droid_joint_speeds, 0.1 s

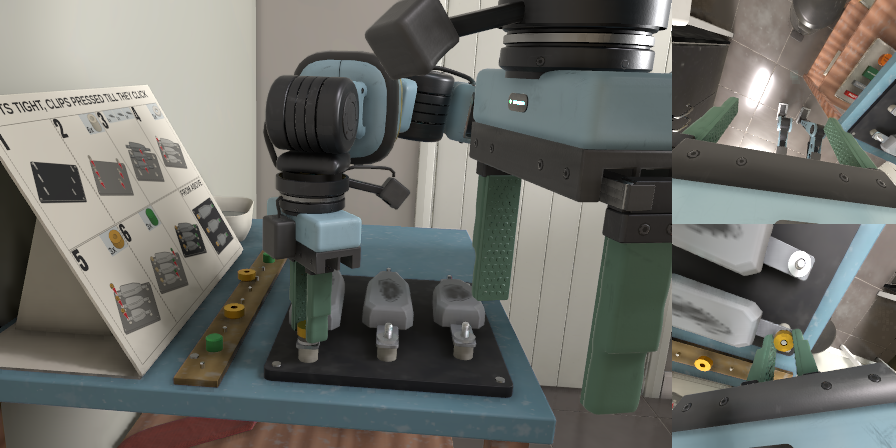R joints 134 22 -94 84 98 -90 42, 572 -91 51, 0 0 -100, -35 94 0, 22. L joints 146 43 -86 103 109 -104 63, 492 207 183, 0 0 -100, 0 -100 0, 110. Torso joints 276. Base. Camera 640 464 303, -16 -95 -25, -99 15 3

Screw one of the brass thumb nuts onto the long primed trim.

[0.06, -0.02, -0.09, 0.02, 0.02, 0.04, 2.06, 1.00, 0.00, 0.00, 0.00, 0.01, 0.00, 0.00, 0.00, 0.00, 0.002, 0.000, 0.000, 0.00]
